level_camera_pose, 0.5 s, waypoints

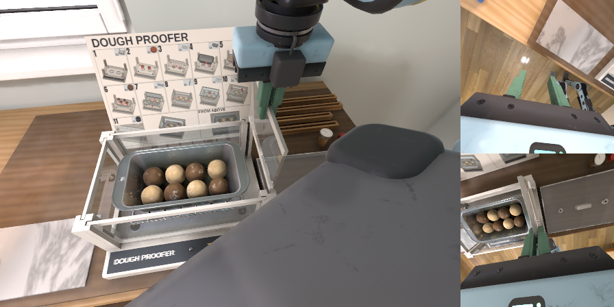R 60 227 266, -1 100 5, 99 1 15, 5. L -523 292 -48, -3 100 8, 90 0 44, 45. Base. Head -36 52. Camera 505, 0 79 61, 100 0 0
R515557316499600505599501515005 L369573238497600508590500544045 B500500500 E500500

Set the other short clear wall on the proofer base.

R513558316499600504599500515000 E501500
